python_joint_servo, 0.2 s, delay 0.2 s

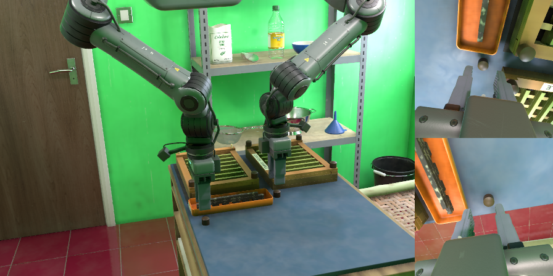R joints 65 15 -116 79 -55 -18 65, 398 -79 72, 0 0 -100, 100 -1 0, 35. L joints 55 32 -106 97 -57 -33 59, 316 145 72, 0 0 -100, -100 1 0, 35. Torso joints 692. Base. Camera 1414 -254 594, -93 18 -33, 21 98 -5
right.servo_j([1.138, 0.254, -2.018, 1.378, -0.952, -0.309, 1.131])
right.gripper.move(0.035)
left.servo_j([0.954, 0.559, -1.852, 1.692, -0.990, -0.582, 1.023])
left.gripper.move(0.035)
torso.move(0.692)
base.move(0.000, 0.000, 0.000)

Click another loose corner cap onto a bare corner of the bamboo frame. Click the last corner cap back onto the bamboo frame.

right.servo_j([1.123, 0.231, -2.026, 1.308, -0.928, -0.287, 1.094])
left.servo_j([0.939, 0.548, -1.857, 1.652, -0.960, -0.577, 0.997])
